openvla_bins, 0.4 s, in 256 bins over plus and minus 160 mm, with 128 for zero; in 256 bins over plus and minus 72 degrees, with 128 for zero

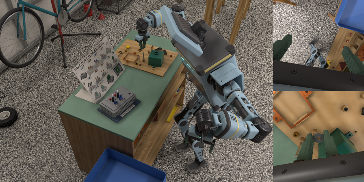R 49 -353 2163, 3 71 70, 77 -46 44, 23. L 306 273 1333, 4 71 70, -91 -26 32, 110. Base. Camera 1399, -4 -71 -70

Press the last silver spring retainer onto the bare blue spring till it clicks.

110 142 63 128 126 126 32 128 128 128 128 128 128 255 128 128 128
